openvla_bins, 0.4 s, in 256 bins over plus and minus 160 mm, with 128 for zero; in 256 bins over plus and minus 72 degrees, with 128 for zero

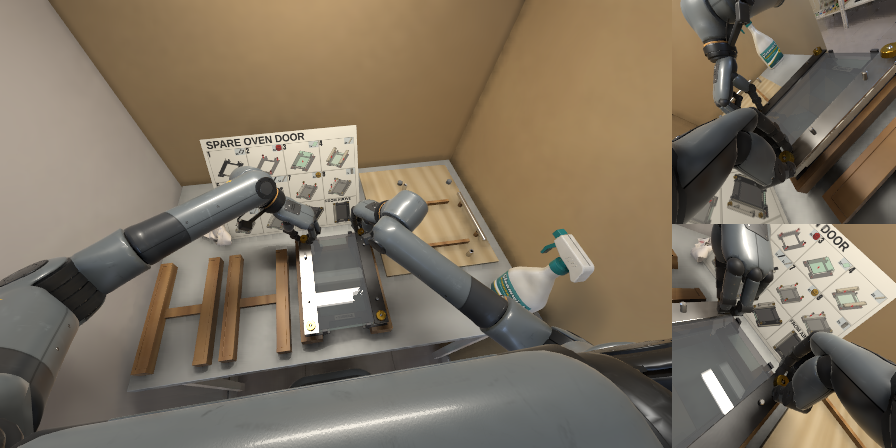R 74 20 729, -1 58 82, -51 -71 49, 13, tips 17 32 123, 25 61 125, 6 61 124, -13 41 57. L -92 39 716, 0 57 82, -100 -7 4, 13, tips 17 -32 123, 25 -62 125, 6 -61 124, -13 -41 58. Base. Camera 659, 0 -57 -82

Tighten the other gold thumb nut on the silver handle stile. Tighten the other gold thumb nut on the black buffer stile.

128 128 128 129 165 181 0 128 128 128 128 128 128 128 128 128 128 128 128 129 126 128 129 166 181 0 128 128 128 128 129 127 128 128 128 128 127 127 128 128 128
